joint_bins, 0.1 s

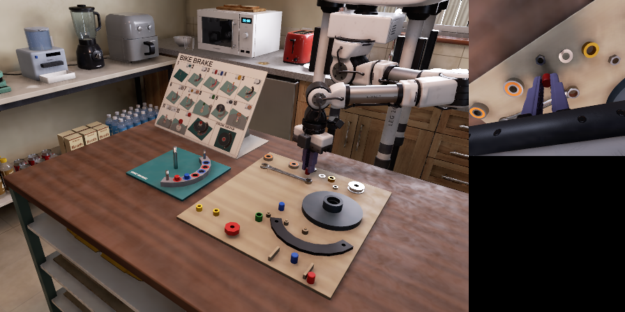R joints -73 95 93 136 89 85 -44, 573 30 32, 0 1 -100, 32 95 0, 12. Torso joints 661. Base. Camera 1441 361 536, -73 -51 -46, -58 81 2

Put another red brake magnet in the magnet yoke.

129 130 124 127 123 130 128 0 128 128 128 128
